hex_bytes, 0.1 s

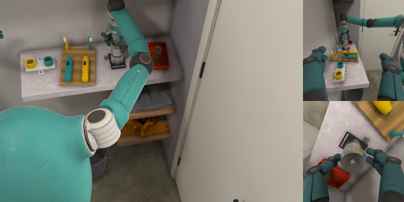R -83 1257 1240, 0 100 0, -75 0 66, 60, tips 0 -39 145, 12 38 146, -12 38 147. L -552 1142 1086, 99 7 12, 12 6 -99, 126, tips 0 75 145, 12 -74 147, -12 -74 147. Base. Camera 1357, 5 80 60, 100 -6 0

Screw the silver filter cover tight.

8038048018018025E082B800800800800800800800800800800800800800800800000800800800800800800800800800800800800
